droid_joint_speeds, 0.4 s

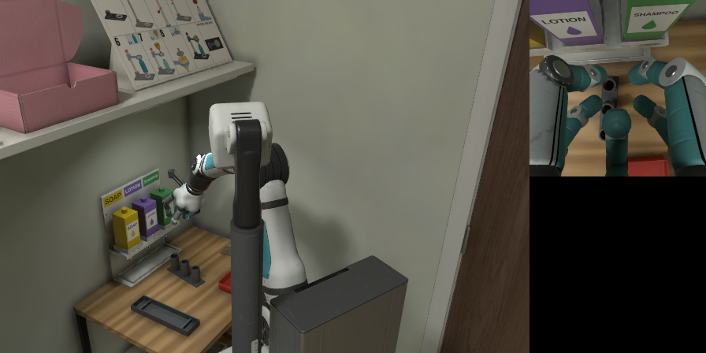R joints 8 17 101 25 36 99, 695 -22 990, 49 19 -85, -44 -79 -42, 35, tips 0 -31 146, 29 -10 146, 15 20 147, 12 -17 93, -23 -8 147. Torso joints 568. Camera -601 530 1802, 74 -51 -43, -56 -83 2

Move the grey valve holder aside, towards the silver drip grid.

[-0.01, -0.08, 0.55, 0.11, -0.40, -0.10, 0.78, 0.000, 0.000, 0.000, 0.000, 0.000, 0.000, 0.000, 0.000, 0.000, 0.000, 0.000, 0.000, 0.000, 0.000, 0.000, 0.000]
